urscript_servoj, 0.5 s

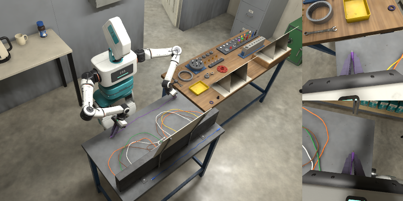R joints 87 35 -115 119 -108 97 -4, 351 -254 23, 2 -49 -87, -100 -4 0, 10. L joints 95 66 -126 124 -121 90 -26, 338 422 24, 1 50 -87, 100 -2 0, 10. Torso joints 383. Base. Camera 1400 -822 1716, -50 45 -74, 63 77 4
servoj([1.5268, 0.6027, -2.0139, 2.0721, -1.8834, 1.6970, -0.0750]) # right
rq_move(234) # right
servoj([1.6609, 1.1545, -2.1946, 2.1687, -2.1163, 1.5689, -0.4567]) # left
rq_move(235) # left
set_torso([0.383])
set_base([0.000, 0.000, 0.0000])

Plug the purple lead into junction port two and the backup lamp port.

servoj([1.6423, 0.5343, -1.9353, 2.0900, -1.8967, 1.6877, -0.3079]) # right
rq_move(254) # right
servoj([1.7790, 1.1399, -2.1184, 2.2034, -2.0949, 1.5710, -0.7546]) # left
rq_move(255) # left
